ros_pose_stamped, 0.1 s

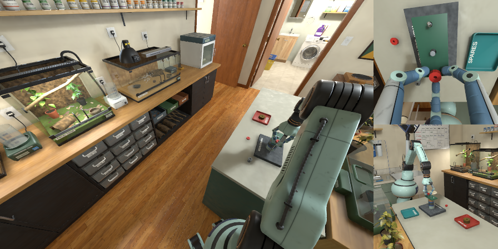R 256 -522 149, 1 1 -100, -100 4 -1, 30, tips 0 -24 146, 20 11 146, -19 11 146. Base. Camera 47 177 738, 66 -29 -69, -41 -91 0
pose: {position: {x: 0.2561, y: -0.5219, z: 0.1490}, orientation: {x: -0.694, y: 0.720, z: 0.001, w: 0.006}}
gripper: {position: 0.0297}
thumb: {thumb_x: 0.0000, thumb_y: -0.0236, thumb_z: 0.1460}
index: {index_x: 0.0198, index_y: 0.0107, index_z: 0.1460}
middle: {middle_x: -0.0194, middle_y: 0.0114, middle_z: 0.1462}
base: {forward: 0.0000, left: 0.0000, turn_left: 0.000}

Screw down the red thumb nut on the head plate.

pose: {position: {x: 0.2560, y: -0.5219, z: 0.1500}, orientation: {x: -0.845, y: 0.534, z: 0.002, w: 0.006}}
gripper: {position: 0.0332}
thumb: {thumb_x: 0.0000, thumb_y: -0.0239, thumb_z: 0.1460}
index: {index_x: 0.0218, index_y: 0.0127, index_z: 0.1460}
middle: {middle_x: -0.0207, middle_y: 0.0118, middle_z: 0.1462}
base: {forward: 0.0001, left: 0.0001, turn_left: 0.000}
